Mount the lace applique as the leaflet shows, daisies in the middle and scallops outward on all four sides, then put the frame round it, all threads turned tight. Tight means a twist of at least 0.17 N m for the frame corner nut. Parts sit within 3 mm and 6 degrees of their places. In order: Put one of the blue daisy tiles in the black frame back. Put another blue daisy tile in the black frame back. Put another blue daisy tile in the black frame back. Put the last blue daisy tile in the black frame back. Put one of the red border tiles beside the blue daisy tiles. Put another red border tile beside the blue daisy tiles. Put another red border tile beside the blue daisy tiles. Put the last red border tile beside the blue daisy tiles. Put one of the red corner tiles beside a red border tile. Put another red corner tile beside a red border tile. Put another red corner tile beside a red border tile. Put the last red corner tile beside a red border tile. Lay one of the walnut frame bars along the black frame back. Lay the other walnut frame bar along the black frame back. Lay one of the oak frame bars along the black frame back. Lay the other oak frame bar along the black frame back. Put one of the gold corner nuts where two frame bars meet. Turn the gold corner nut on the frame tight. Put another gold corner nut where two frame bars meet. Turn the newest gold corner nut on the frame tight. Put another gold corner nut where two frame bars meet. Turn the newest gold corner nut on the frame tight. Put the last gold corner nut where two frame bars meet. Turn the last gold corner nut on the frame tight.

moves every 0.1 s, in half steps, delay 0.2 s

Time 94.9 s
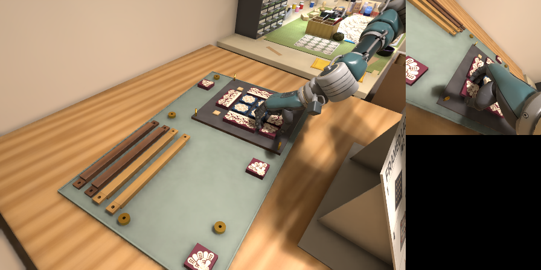C541 R551619394492600504415491552043t515517624i524576626m506576625r490542556l478542551e635545432

hold
R501500496t500506499i499497499m500497499
R503500496t500499500i500499500m500499500
R503498496i500501500m500501500
R503492496t500499500i500502500m500502500
R503478496t500498500i500502500m500502500
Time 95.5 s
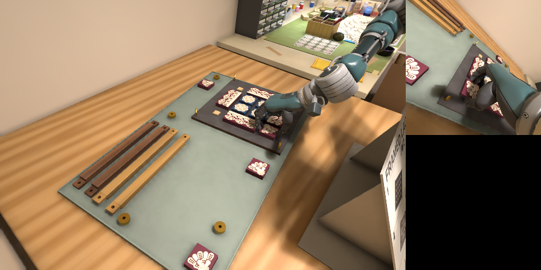C541 R552619394492600504415491552046t515516624i524577625m506576626r490542556l478542551e635545432

R501462492t500497500i500503500m500503500
R488456469499500496500r500499502l500499501
R474462441497500492500r500497503l500500503e449528495
R460476411494500489500r500499506l500499504e413556481
R453492391494500487500r500499504l501497504e393574466
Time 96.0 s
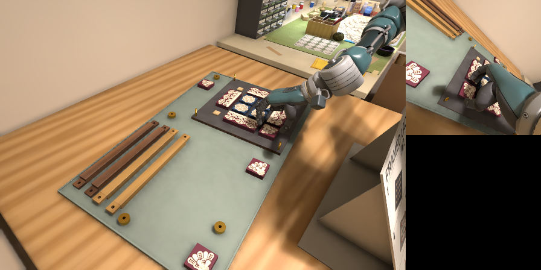C541 R551612391493600503415492553052t515513624i524580626m506580626r490542556l478542551e634544432

R455502391494500487500r500500503l501498505e391572454
R463508404494500489500r500500502e407558452
R475520431495498493500r500500502e440540460
R484530458497500496500r500500502l500500501
R493524479r500500502
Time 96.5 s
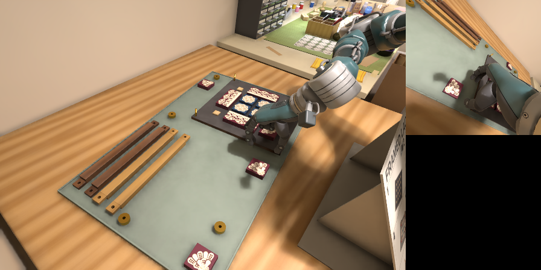C541 R540610365504600498415504553053t515513624i524581625m506581626r490540563l479539558e607561422

R496512488500500500500r500500502
R499504494
hold
hold
hold
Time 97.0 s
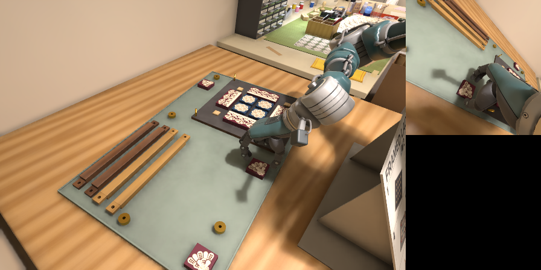C541 R538615359506600497415507552053t515513624i524581625m506581626r490540566l478539559e603566417

Re487476512
Re472456520
Re466448521
Re466448517
R500498498e466446515
Re465446513
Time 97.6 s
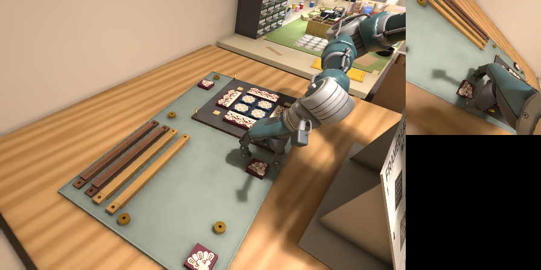C541 R538615359506600497415507552053t515513624i524581625m506581626r490540566l478539559e596556421

Re465446509
Re464446505
Re464446501
R500498498
Re492484501
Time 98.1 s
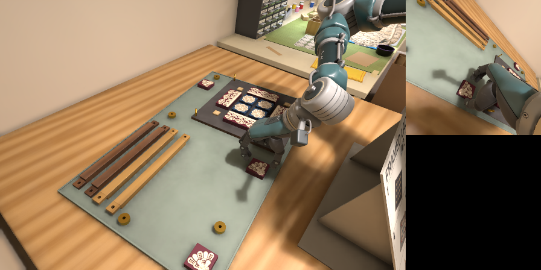C541 R538615359506600497415507552053t515513624i524581625m506581626r490540566l478539559e586542422

hold
hold
hold
hold
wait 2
R502514500
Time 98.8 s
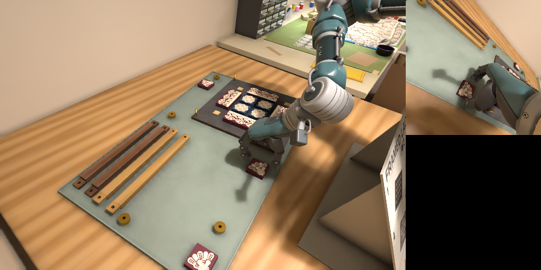C541 R538615359506600497415507552053t515513624i524581625m506581626r490540566l478539559e584540422

R502528500
R502530500
R502524498
R502516498
R502510498
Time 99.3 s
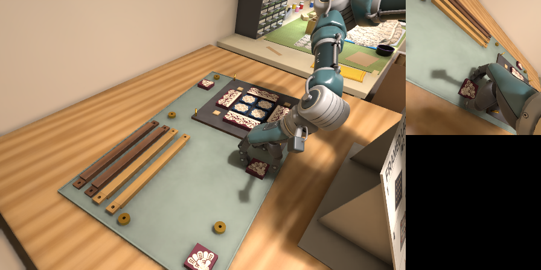C541 R538621360506600497415507552053t515513624i524581625m506581626r490540566l478539559e585543421

hold
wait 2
Rt500506500i500494500m500494500
Rt500511500i500489500m500489500
Rt501504500i500498500m500498500
Rt501508499i499499499m500498499r500501498l501500498
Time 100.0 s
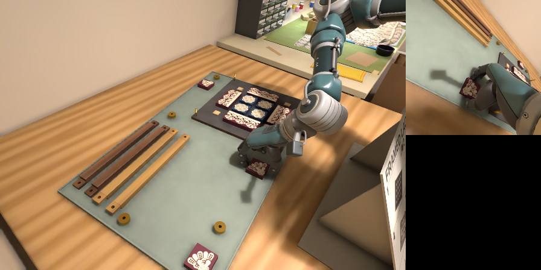C541 R538622360506600497415507552050t515514624i524579626m506579626r490540566l478539559e585544421

Rt501513498i499497499m500497498r500500497
Rt501511498i499495499m500495498r500500497l501501497
Rt500511498i500493499m500493498r500500497
Rr500500497l500500498
Rr500500497l500500498
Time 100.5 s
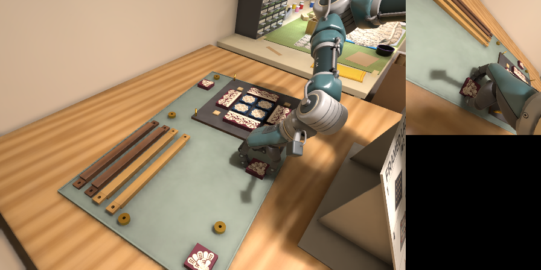C541 R538622360506600497415507552044t515518624i523577625m506577625r490540563l479540556e585544421

Rr500500497l500500498
R500488498
R500468498r500501497l500501498e499480508
R501448508e508466517
R501436526e524454527
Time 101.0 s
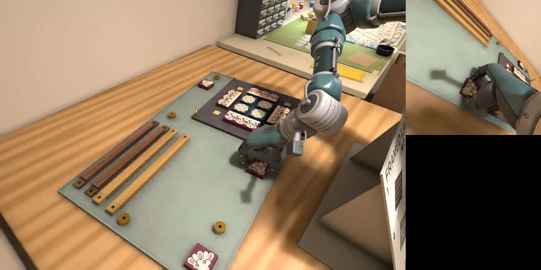C541 R538621360506600497415507552044t515518624i524576625m507576625r490540559l479540553e585544421

R501442556r500501499l500501499e552448540
R500464591e581448548
R501484613
R502494619r499501499
R500498621
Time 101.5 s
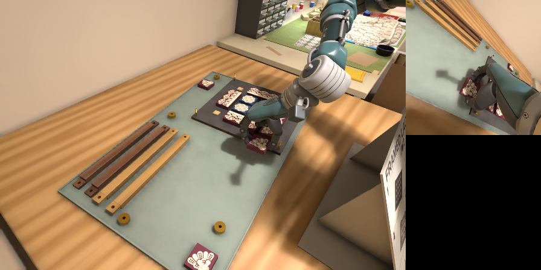C541 R538608375506600497415507552044t515517624i524576625m507576625r490542556l478542551e601530432

R500498621500502502500e585472517
R500498619
R500496619
R502498621500500500500
R502498621
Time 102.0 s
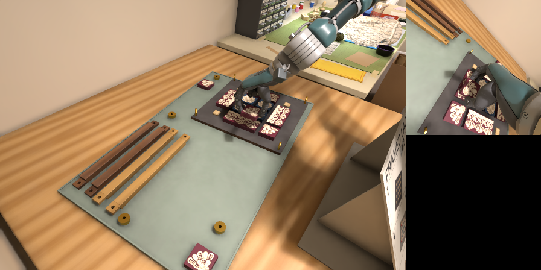C541 R537608405506600496415507553044t515517624i524576625m507576625r490542556l478542551e619525436

R500498619
R499498617e518486502
R500502609
R500506595
R501518570
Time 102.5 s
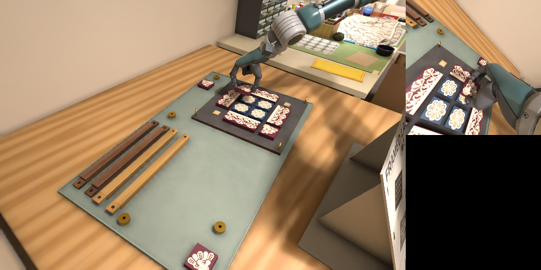C541 R537608441506600496415507553044t515517624i524576625m507576625r490542556l478542551e630521437

R502530544
R501530522
R501518510
R500506502
hold
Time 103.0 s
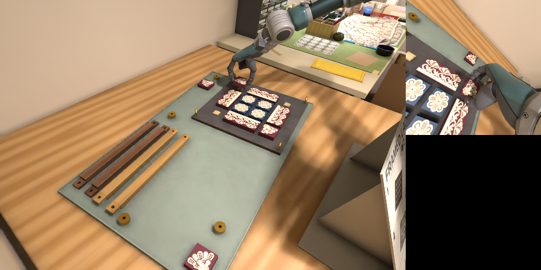C541 R537614455506600496415507552044t515517624i524576625m507576625r490542556l478542551e627523437

hold
Rt502512498m499494499r500501500
hold
hold
hold
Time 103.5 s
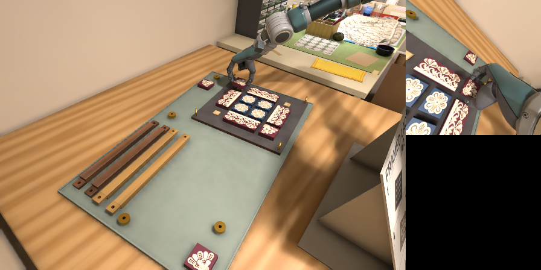C541 R537615456506600496415507553044t515518624i524576625m506576625r490543556l478542551e626523437

hold
hold
R504508497500498502500
R506518499500496502500t500512499
R504520499
R502514498
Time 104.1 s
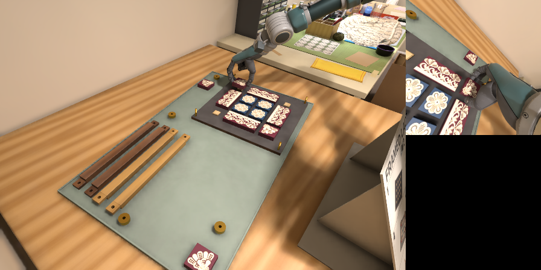C541 R537616456505600496415507552044t516518624i524576625m506576625r490543556l478542551e626524437

R501510496
R501508496
hold
hold
hold
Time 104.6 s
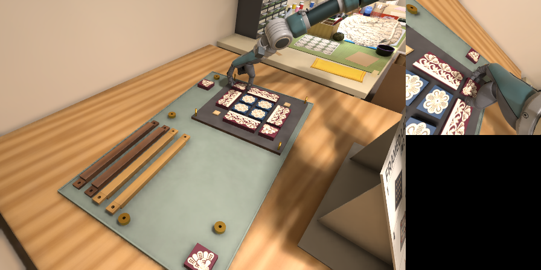C541 R537620456505600496414506551043t515518625i524577625m506576625r490543556l478542551e625525437

R502502498t500506499i500497500m500497499
Rt499500500i500499500m500499500
R500500498t500499500i500501500m500501500
R500496500t500498500i500502500m500502500
R500482498t500497500i500502500m500502500
R496466499t500497500i500503500m500503500
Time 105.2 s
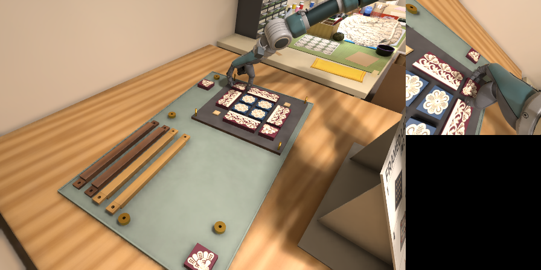C541 R537620456506600496414507551045t515517624i524578625m506578626r490543556l478542551e625525437

R476454503t500497500i500501500m500502500
R453454510m500501500r500500503l500500503
R422468518500502500500r500499504l500499504e427492496
R400488523r500498507l501497504
R398500524500504500500l501498504
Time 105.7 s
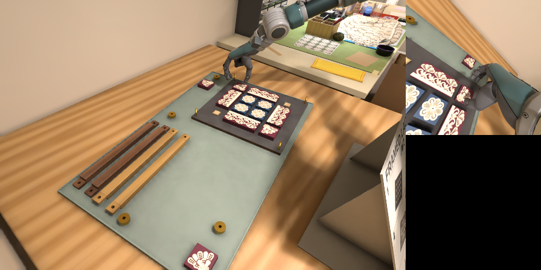C541 R530611458505600496414507551052t515513625i524580625m506581626r490543558l478542553e619522436

R414508520r500500503l501499504
R441518514r500500502
R465526509502502502500
R482522504r500499501l500500501
R492510499r500499501
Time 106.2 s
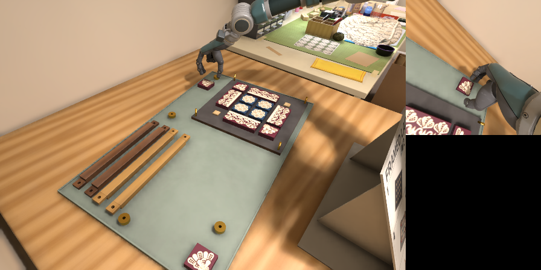C541 R507613464506600495416508553052t515513625i524580625m506581626r490541564l479539559e597528431

hold
Rr500500501
hold
hold
hold
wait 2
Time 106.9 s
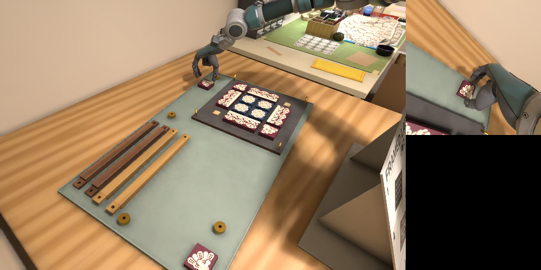C541 R505616465505600496416507554052t515513625i524580625m506581626r490540566l478539560e595530430

hold
hold
hold
R503498496
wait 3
R502512498
R504526497
R504530497
R501522496
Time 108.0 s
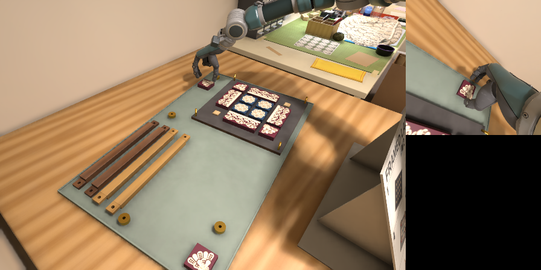C541 R505617465505600496416507554052t515513625i524580625m506581626r490540566l478539560e595530430

R501514496
R501506496
hold
hold
hold
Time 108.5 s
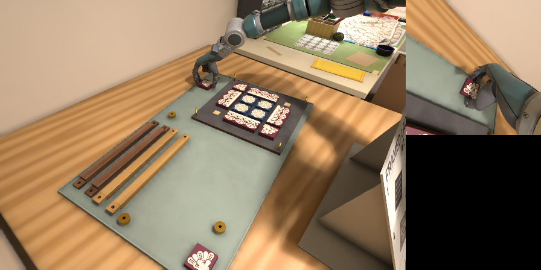C541 R506623465505600496416507554052t515513625i524580625m506581626r490540566l478539560e593534428

Rt500506500i500494500m500494500
Rt500511500i500489500m500489500
Rt500504500i499498500m500498500r500500499
Rt501508499i499499500m500498499r500500498l501500498
Rt501513498i499497499m500497498r500500497
Rt501511498r500500497l501500497
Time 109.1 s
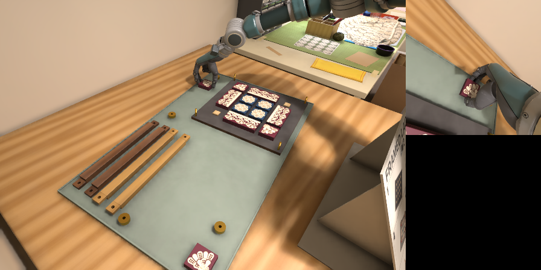C541 R506623465505600496416507554045t515516625i524576626m506577626r490540566l479539559e593534428

Rt500512498i500492499m500493498r500500497
Rr500500497l501500497
Rr500500497
Rt501512498i499493499r500500497l500500498
R501486496r500501497l500500498
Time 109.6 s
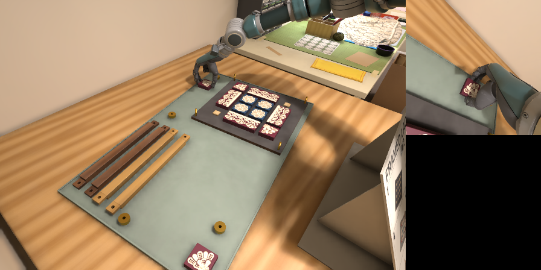C541 R506623465505600496416507554043t515518624i524576626m506577625r490540561l479539555e593534428

R501464496e505476505
R504444483r500501498l500501498
R509432460
R515442427500498498500
R518466395r499501499l500501499
